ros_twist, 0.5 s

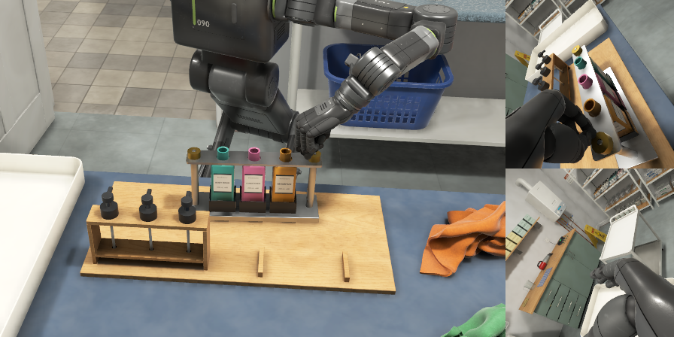R 500 -188 535, 83 53 -18, 50 -85 -17, 96, tips 15 -12 123, 21 106 124, 4 106 125, -13 107 122, -28 104 102. L 433 388 172, 1 0 -100, -50 87 0, 0, tips 10 -56 118, 17 -56 123, 6 -45 71, -10 -40 62, -21 -39 56. Base. Camera 1505 696 933, -75 -31 -59, -40 92 3

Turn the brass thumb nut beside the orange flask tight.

right_twist: {linear: {x: -0.002, y: 0.001, z: 0.001}, angular: {x: 0.00, y: 0.00, z: 0.00}}
right_gripper: {position: 0.096}
right_thumb: {thumb_x: 0.000, thumb_y: 0.000, thumb_z: 0.000}
right_index: {index_x: 0.000, index_y: 0.000, index_z: 0.000}
right_middle: {middle_x: 0.000, middle_y: 0.000, middle_z: 0.000}
right_ring: {ring_x: 0.000, ring_y: 0.000, ring_z: 0.000}
right_little: {little_x: 0.000, little_y: 0.000, little_z: 0.000}
left_twist: {linear: {x: 0.008, y: -0.002, z: 0.004}, angular: {x: 0.00, y: -0.03, z: 0.00}}
left_gripper: {position: 0.000}
left_thumb: {thumb_x: -0.002, thumb_y: 0.002, thumb_z: 0.000}
left_index: {index_x: 0.000, index_y: -0.003, index_z: 0.004}
left_middle: {middle_x: 0.000, middle_y: -0.005, middle_z: -0.004}
left_ring: {ring_x: 0.000, ring_y: -0.002, ring_z: -0.008}
left_little: {little_x: -0.002, little_y: -0.001, little_z: -0.005}
cmd_vel: {linear: {x: 0.000, y: 0.000}, angular: {z: 0.002}}
